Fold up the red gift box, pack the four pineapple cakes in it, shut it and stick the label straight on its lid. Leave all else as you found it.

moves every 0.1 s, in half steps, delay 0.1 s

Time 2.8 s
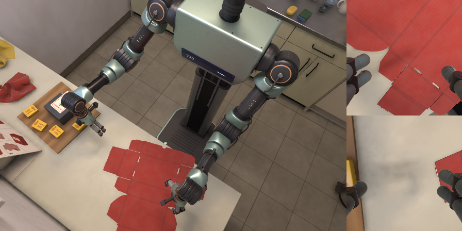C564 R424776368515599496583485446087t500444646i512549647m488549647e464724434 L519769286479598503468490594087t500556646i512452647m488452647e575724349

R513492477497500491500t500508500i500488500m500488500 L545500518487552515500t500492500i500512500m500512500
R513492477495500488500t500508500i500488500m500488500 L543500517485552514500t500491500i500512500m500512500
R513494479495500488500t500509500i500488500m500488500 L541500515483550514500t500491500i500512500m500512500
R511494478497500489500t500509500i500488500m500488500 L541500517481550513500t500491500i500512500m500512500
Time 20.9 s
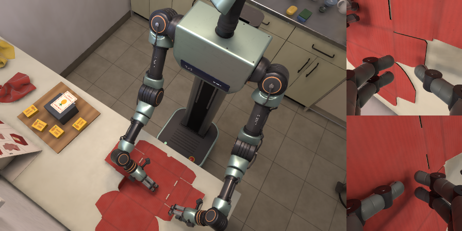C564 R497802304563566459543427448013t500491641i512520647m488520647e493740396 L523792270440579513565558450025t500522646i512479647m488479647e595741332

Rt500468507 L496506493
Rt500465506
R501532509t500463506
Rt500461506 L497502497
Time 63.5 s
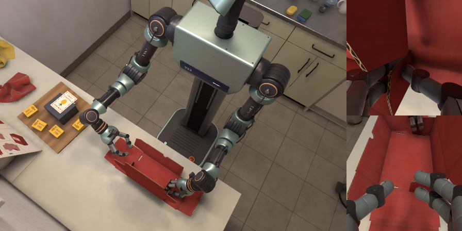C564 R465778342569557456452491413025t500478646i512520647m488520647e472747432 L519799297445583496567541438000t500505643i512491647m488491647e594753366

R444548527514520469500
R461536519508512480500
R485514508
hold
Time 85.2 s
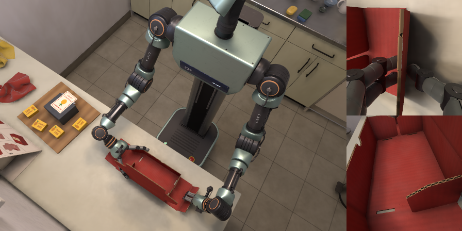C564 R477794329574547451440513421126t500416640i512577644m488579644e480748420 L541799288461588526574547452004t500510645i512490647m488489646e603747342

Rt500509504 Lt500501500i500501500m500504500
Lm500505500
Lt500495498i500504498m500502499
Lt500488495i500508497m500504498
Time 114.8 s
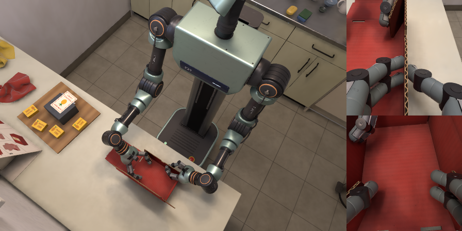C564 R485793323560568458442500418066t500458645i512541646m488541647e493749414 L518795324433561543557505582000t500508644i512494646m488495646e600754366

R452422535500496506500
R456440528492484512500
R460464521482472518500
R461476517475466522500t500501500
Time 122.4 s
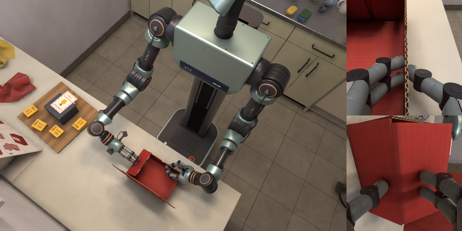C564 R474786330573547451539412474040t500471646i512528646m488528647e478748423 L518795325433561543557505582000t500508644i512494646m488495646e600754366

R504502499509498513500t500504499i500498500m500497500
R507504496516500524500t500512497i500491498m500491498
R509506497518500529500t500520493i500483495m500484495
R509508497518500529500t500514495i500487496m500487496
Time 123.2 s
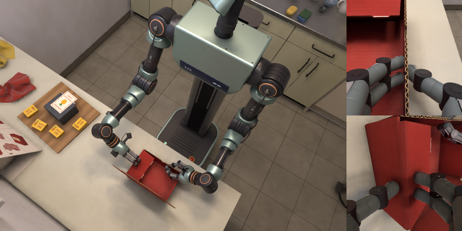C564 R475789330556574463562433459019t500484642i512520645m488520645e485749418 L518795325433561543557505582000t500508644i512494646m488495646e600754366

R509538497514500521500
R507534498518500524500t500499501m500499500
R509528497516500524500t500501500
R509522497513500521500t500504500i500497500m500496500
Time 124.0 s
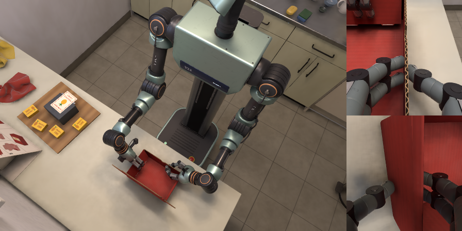C564 R476798329537589475575455451025t500480644i512522646m488522646e496749411 L518795325433561543557505582000t500508644i512494646m488495646e600754366

Rt500502500i500498500m500497500
R504504499499500498500t500505499i500496500m500495499
R502506501497500495500t500510497i500493498m500492497
R499508502497500495500t500512496i500491498m500490497
R499508504495500494500i500490497m500489497
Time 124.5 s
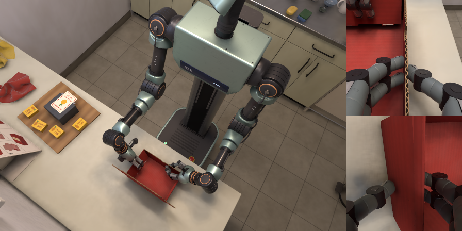C564 R476798329538589475574454451024t500481644i512522646m488522646e495749411 L518795325433561543557505582000t500508644i512494646m488495646e600754366

R499508504495500494500t500511497i500490497m500489497
R497508503496500493500t500510497i500489497m500488497
R496508505498500493500t500510497i500488497m500487496
R496508505495500494500t500509497i500487496m500486496
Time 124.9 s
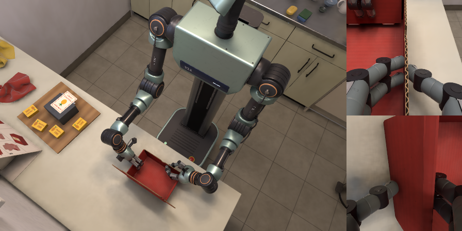C564 R475799329541587472573450452018t500485642i512521646m488521646e493749413 L518795325433561543557505582000t500508644i512494646m488495646e600754366

R496508505495500494500t500510497i500485496m500484495
R497510503t500510496i500485495m500484494
R499512502t500511496i500484495m500483494
R501514502
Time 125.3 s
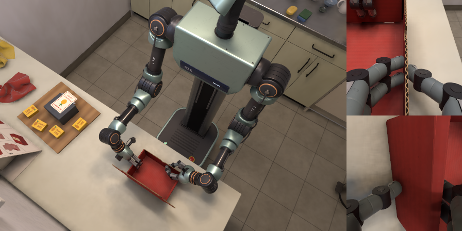C564 R475800330544585471571447453011t500489641i512517646m488518646e491749414 L518795325433561543557505582000t500508644i512494646m488495646e600754366

R501516502t500510496i500485494m500484494
Rt500510496i500485494m500484494
hold
Rt500509498i500485494m500483493
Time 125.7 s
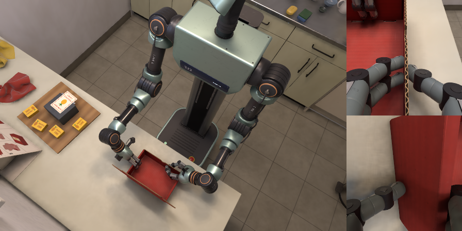C564 R474801330544585470571447453004t500493639i512514645m488514645e491749414 L518795325433561543557505582000t500508644i512494646m488495646e600754366

hold
R504510499
R504516499
R504520499
R504524499t500510496i500485494m500485494
R504528499
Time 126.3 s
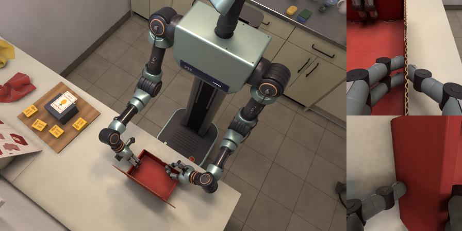C564 R474801330544585470571447454004t500494639i512514645m488515645e491749414 L518795325433561543557505582000t500508644i512494646m488495646e600754366

R507532498
R507536498
R507538498 L499504502502502499500
R507542498 L500504500
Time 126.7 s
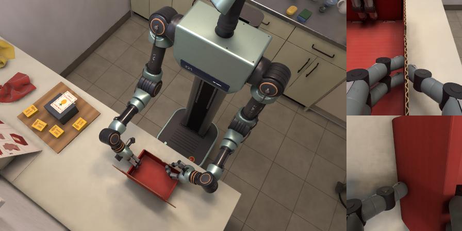C564 R474802330543585470572448454003t500496638i512516645m488516645e491749414 L518795325433561542557505582000t500508644i512494646m488495646e600754366

hold
R507540498501500496500
hold
hold
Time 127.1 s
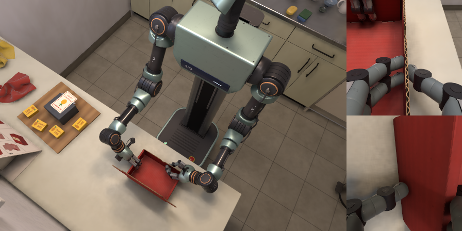C564 R474802330543585470572448454003t500497637i512516645m488517645e491749414 L518795325433561543557505582000t500508644i512494646m488495646e599754366

hold
R508542500
R508544500
R508546500
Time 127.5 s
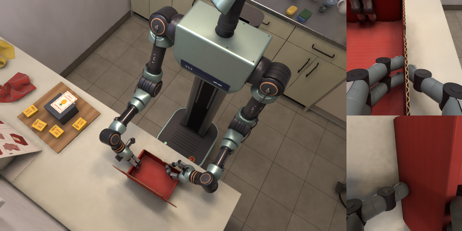C564 R474803330542586470572448454003t500497637i512516645m488517645e491749413 L518795325433561543557505582000t500508644i512494646m488495646e599754366

hold
R508544500t500506500
hold
Rt500504500i500487496m500486496 Lt500484491i500514493m500512494
R508538500t500501500i500496499m500495499 L497502497t500494497i500505498m500504498
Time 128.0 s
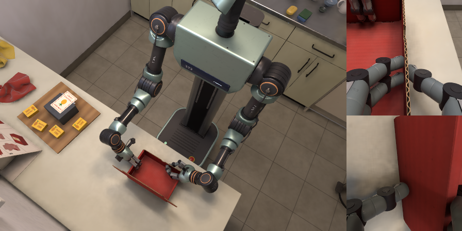C564 R474803330542586470572448454003t500497636i512517645m488517645e491749413 L518795325433561543557505582000t500508644i512494646m488495646e599754366

R508530502t500499500i500501500m500501500 L497498497t500501500i500499500m500499500
R508524502500500492500t500498501i500502500m500502500 L497494497t500502500i500498500m500498500
R506516502t500496501i500502500m500502500 L497490497t500503500i500497500m500497500
R506506502t500495502i500502500m500502500 L499488498t500503500i500496500m500496500
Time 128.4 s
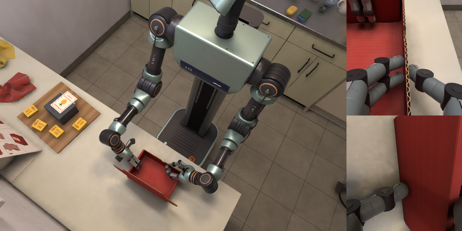C564 R474803329544585470571447454009t500496636i512521645m488522646e491749414 L518795325434561543557504582002t500511645i512492647m488493646e600754366

R506498502499500496500t500477507i500511501m500511501 L500490500t500511500i500489500m500488500
R505492504t500462508i500523501m500522501 L500492500t500512500
R503486503t500462506i500526500m500525500 L502488501t500507500i500492500
R500486506499500498500t500465505i500513500m500513500 L515468492501498498500
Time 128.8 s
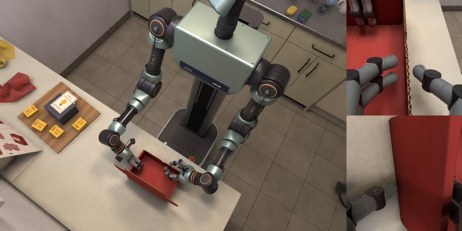C564 R475801329546584470570445455040t500479641i512535647m488536647e491749414 L518793324434561544557504582021t500521645i512483646m488483646e599754366

R498492506t500467503i500503500m500502500 L531448482503496497500
R498494506t500470501i500497500 L539436476i500499500m500499501
R498490506501500498500t500472500 L540438479498500499500
R498466506499500496500t500475499 L545458491480510504500
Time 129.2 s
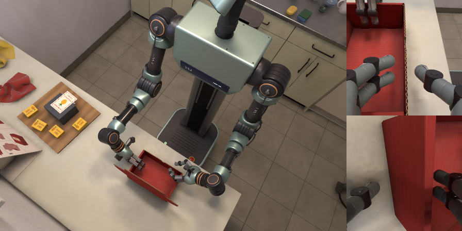C564 R475798329546583469570445455068t500458645i512543646m488543647e491749414 L524782320434561543556502583024t500522645i512480647m488480646e605753363

R496438507496500493500 L550482509462520509500
R496416505494500492500t500498500 L552498522452526513500
R491412508496504493500t500515502 L551500524452526513500
R464436516503518497500t500519502 L552502522452526513500
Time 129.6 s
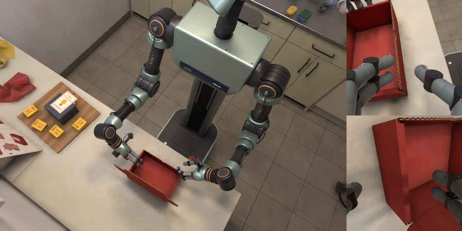C564 R474785330549581467567441456087t500439644i512543646m488542647e489749415 L534778322435568535566527570025t500522645i512480647m488480647e616753364

R429466528512534502500t500515501 L551504518452526513500
R407486537518544503500 L549506519452526513500
R402492539522548505500 L548504521452524513500
R402494539523550507500 L550504522450524514500
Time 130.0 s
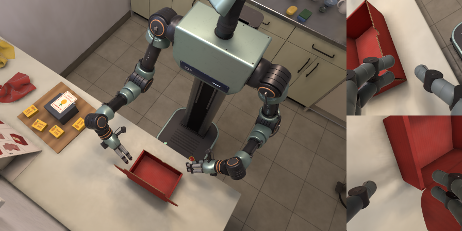C564 R460778335540584464554447435069t500456646i512543646m488542647e480748420 L544779325434572523573553544025t500522645i512480647m488480647e632749370

R405494536522552509500 L552504520450526514500
R413496532520550508500 L552504520452526513500
R411496531522552509500 L552504520452526513500
R414496528523552507500 L550504520452526513500
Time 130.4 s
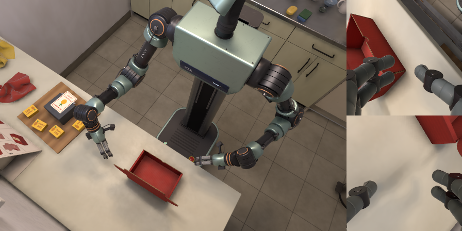C564 R440777343523591466529461413069t500456646i512543646m488542647e470745426 L555780329430571510572569508025t500522645i512480647m488480647e654738374

R417494527523552507500 L550502520450526514500
R419494525522550509500 L550502520450524514500
R424494523522550509500 L547504517454522513500
R425496521522552509500 L532502512470514508500
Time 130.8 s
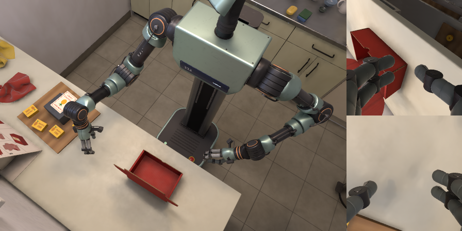C564 R422776348507597477496477403069t500456646i512543646m488542647e463741425 L565781332425566499563572471025t500522645i512480647m488480647e672717370

R428496518522552509500
R432496517523550507500 L500498500498500501500
R435494514523550507500
R438494512522550509500
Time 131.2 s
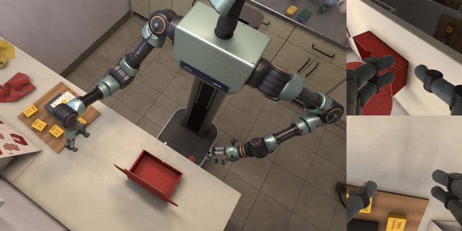C564 R407776352497600492461492408069t500456646i512543646m488542647e458736418 L568781333423564496560570462025t500522645i512480647m488480647e677709367

R445496508522548509500
R467496507515532507500
hold
hold
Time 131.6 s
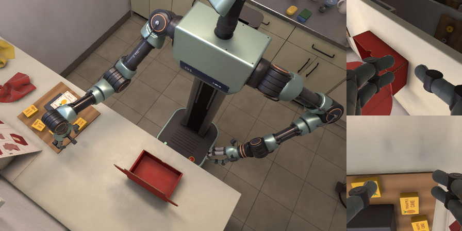C564 R397775353492599507437500422069t500456646i512543646m488542647e455728408 L568781333423564496560570462025t500522645i512480647m488480647e677709367

R501498502
hold
hold
hold
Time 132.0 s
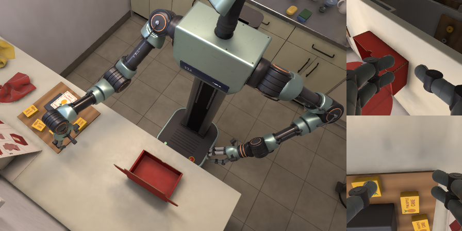C564 R397775354492599507437500422069t500456646i512543646m488542647e455729408 L568781333423564496560570462025t500522645i512480647m488480647e677709367

R500500500
hold
hold
hold
B499497501
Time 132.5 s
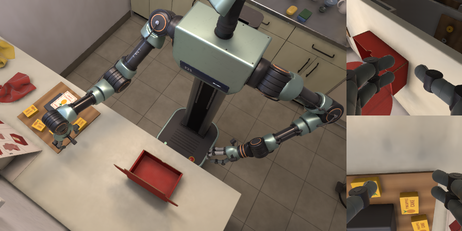C564 R397776353492599507438500422069t500456646i512543646m488542647e455728408 L568781333423564496560570462025t500522645i512480647m488480647e677709367

B498490503
R499498504 B495479507
B492467511
B490456514
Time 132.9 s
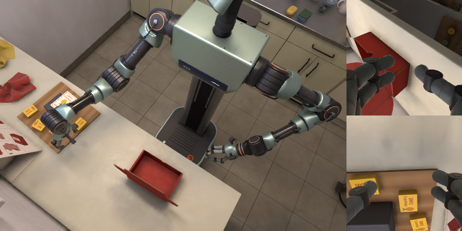C564 R395775354491599507439500421069t500456646i512543646m488542647e452728410 L566782336423564495560571463025t500522645i512480647m488480647e674709371

B488447517
B487440519
B486436521
B485433522
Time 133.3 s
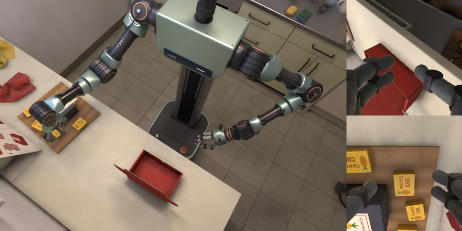C564 R381775363491599506443500418069t500456646i512543646m488542647e438728420 L553781353423564491562570466025t500522645i512480647m488480647e662709392

B484431523
B485432522
B486437520
B487442518
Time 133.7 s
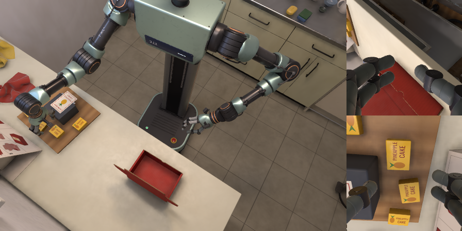C564 R365775372491599505448500415069t500456646i512543646m488542647e418728432 L537781373424564486564570470025t500522645i512480647m488480647e643709418

B489450516
B491459514
B493469511
B496480507
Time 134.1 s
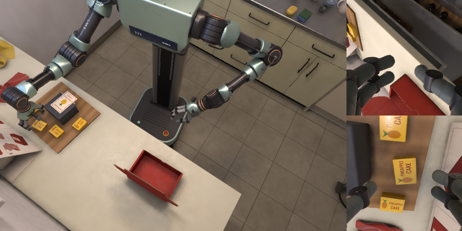C564 R353776377491599505452500412069t500456646i512543646m488542647e402728440 L524781386425564483566570473025t500522645i512480647m488480647e628709437

hold
hold
hold
hold
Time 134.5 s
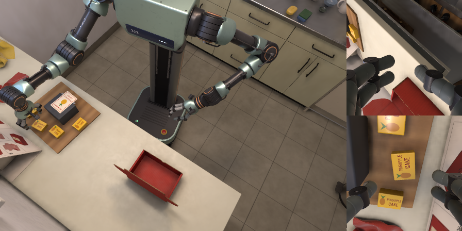C564 R351776378491599505453500412069t500456646i512543646m488542647e398728442 L523781388425564482566570473025t500522645i512480647m488480647e624709441

hold
hold
hold
hold
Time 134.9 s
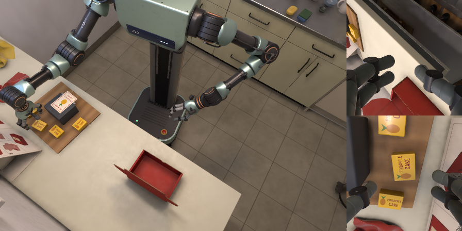C564 R351776378491599505453500412069t500456646i512543646m488542647e399728442 L523781388425564482566570473025t500522645i512480647m488480647e624709441

hold
R491530508
R483562514500498500500
R480578519
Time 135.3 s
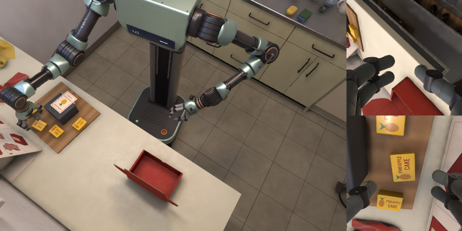C564 R350780379491599505453500412069t500456646i512543646m488542647e398729442 L523781388425564482566570473025t500522645i512480647m488480647e624709441

R481568513
R489558509500498500500
R494544505
R499536502
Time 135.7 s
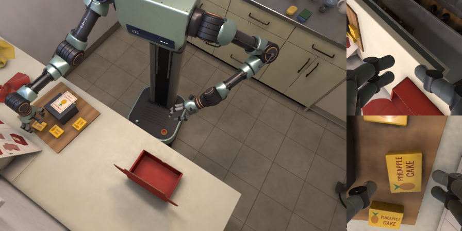C564 R347794381491599506454501411069t500456646i512543646m488542647e398729443 L523781388425564482566570473025t500522645i512480647m488480647e624709441

R501532502498500501500
R501522502
hold
hold
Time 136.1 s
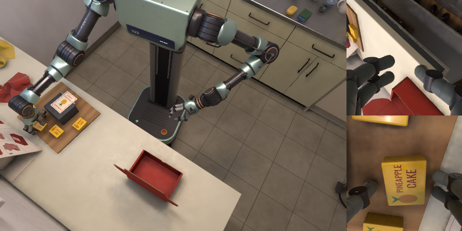C564 R347800381491599505454500411069t500456646i512543646m488542647e399728442 L523781388425564482566570473025t500522645i512480647m488480647e624709441

hold
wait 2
Rt500507500i500491501m500492500
Rt500511500i500488501m500488500
Rt500511500i500488501m500488500
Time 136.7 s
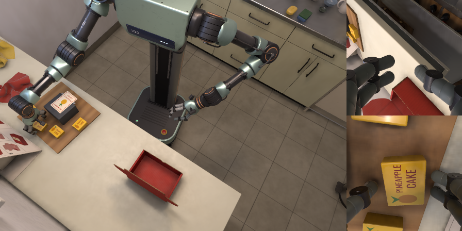C564 R347799381491599505454500411063t500459646i512539647m488539647e399728442 L523781388425564482566570473025t500522645i512480647m488480647e624709441

Rt500511500i500489500m500489500
Rt500504499i500497499m500497499
Rt500507498i500495498m500495498
Rt500509497i500493498m500493498
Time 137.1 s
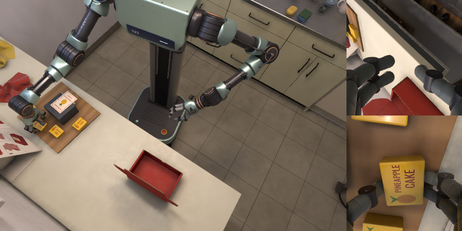C564 R347799381491599505454500411045t500468646i512530647m488530647e399728442 L523781388425564482566570473025t500522645i512480647m488480647e624709441

hold
Rt500509498
Ri500493499
hold
hold
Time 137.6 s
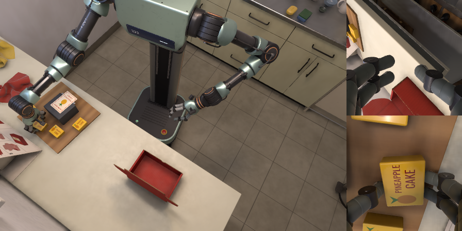C564 R347799381491599505454500411044t500469645i512530646m488530646e399728442 L523781388425564482566570473025t500522645i512480647m488480647e624709441

R501472502
R501444502
R499416502
R503404505500498500500
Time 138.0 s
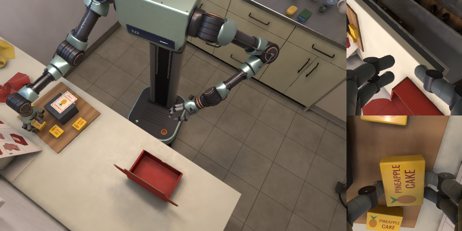C564 R347792381490599504454499411044t500469645i512530647m488530646e398729443 L523781388425564482566570473025t500522645i512480647m488480647e624709441

R510410516500484500500
R518430529502470499500
R526458539502458499500
R530480547500448500500
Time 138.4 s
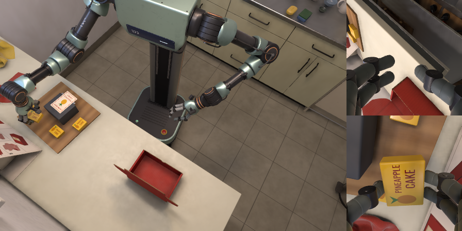C564 R349776384490599503467500406044t500469645i512530647m488530646e396731448 L523781388425564482566570473025t500522645i512480647m488480647e624709441

R534492552500442500500
R534492552501444498500
R535492550501444498500
R533492550501444498500
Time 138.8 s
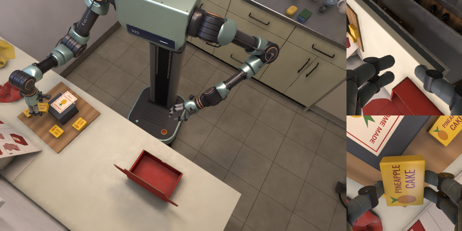C564 R356774394489599499507500400044t500469645i512530647m488530646e396737462 L523781388425564482566570473025t500522645i512480647m488480647e624709441

R533492550500444500500
R531494549502448501500
R520496531501468498500
R507496512501488498500
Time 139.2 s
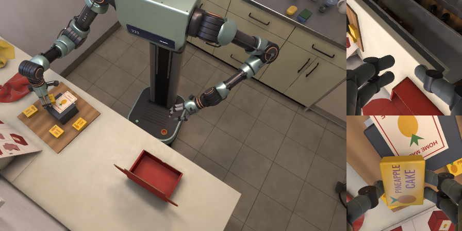C564 R363773404490599495544500410044t500469645i512530647m488530646e394739477 L523781388425564482566570473025t500522645i512480647m488480647e624709441

hold
hold
B500501501
B500508506
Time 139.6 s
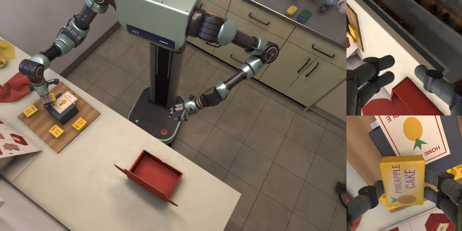C564 R363772404491599495546500411044t500469645i512530647m488530646e393738479 L523781388425564482566570473025t500522645i512480647m488480647e624709441

B499521515
B498536525
B498548535
R514492496 B497558542
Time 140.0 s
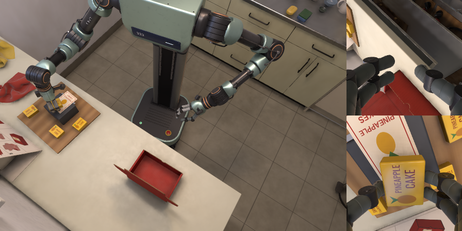C564 R375773394492599495550500413044t500469645i512530647m488530646e400738472 L535781386426564478568570477025t500522645i512480647m488480647e632709443

B496563545
B496562545
B496557543
B497550538
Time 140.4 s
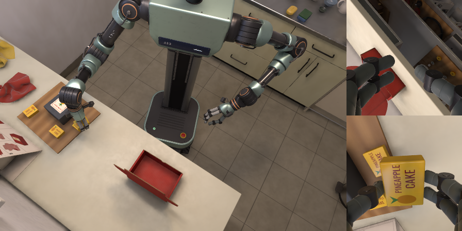C564 R413772370491599494561500420044t500469645i512530647m488530646e425738452 L573782383429564469570570486025t500522645i512480647m488480647e659709452

B498537528
B499523517
B500511508
B503510508
